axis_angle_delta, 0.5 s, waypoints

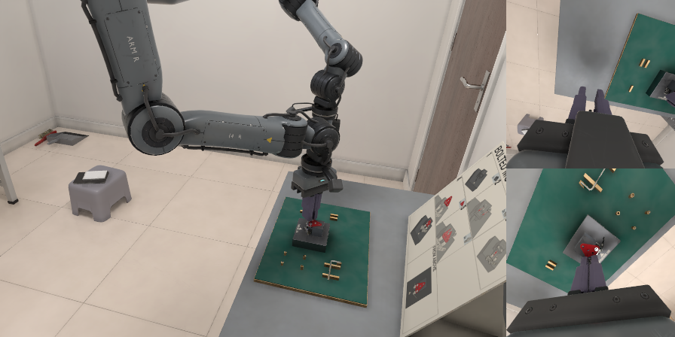R 362 -12 71, 0 0 -100, -72 -69 0, 6. L 361 201 122, 0 0 -100, 0 -100 0, 20. Base. Camera 380 -804 629, -18 85 -49, 97 22 3

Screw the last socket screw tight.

right position: 1.1 0.3 0.0; rotation: 0.00 -0.01 -1.00 60.4; gripper: 1.6
left position: 0.0 0.0 0.0
base: 0.0 0.0 0.0
